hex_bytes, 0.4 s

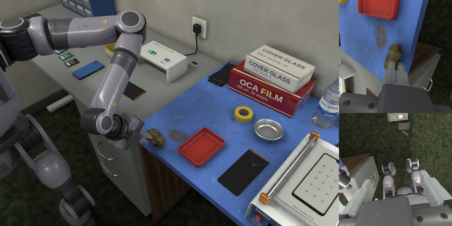R -339 276 219, 0 100 0, -71 0 -71, 94. L -102 618 529, 46 78 41, -57 62 -53, 5. Camera 667, -3 70 71, 100 5 0

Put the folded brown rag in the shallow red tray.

800800800800800800000A9A51D6C487A80180CFFF
